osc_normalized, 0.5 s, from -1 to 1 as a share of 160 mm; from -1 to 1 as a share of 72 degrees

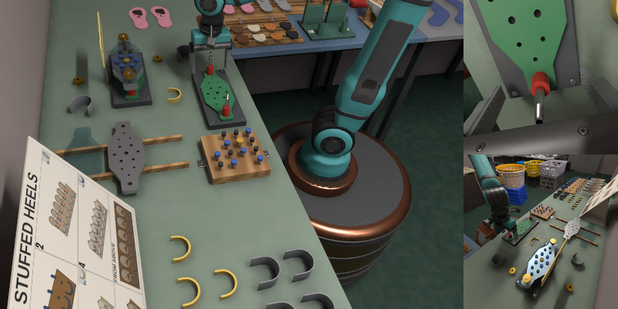R 460 -164 813, 0 0 -100, 100 6 0, 97. Camera 650 865 1512, -19 -67 -72, -98 20 7

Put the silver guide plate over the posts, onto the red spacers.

[0.023, 0.031, 0.330, 0.000, 0.000, 0.000, -0.77]
